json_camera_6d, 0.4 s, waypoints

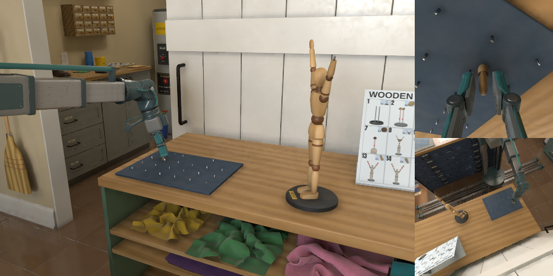R -156 47 1304, 27 91 30, -6 -30 95, 21. Base. Camera 474, -2 -95 -30
{"arm": {"position": [-0.156, 0.047, 1.304], "rotation": [-0.960, 0.279, 0.025, -0.061, -0.297, 0.953], "gripper": 0.021}, "base": [0.000, 0.000, 0.000]}

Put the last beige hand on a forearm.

{"arm": {"position": [-0.156, 0.047, 1.303], "rotation": [-0.960, 0.278, 0.025, -0.061, -0.297, 0.953], "gripper": 0.000}, "base": [0.000, 0.000, 0.000]}
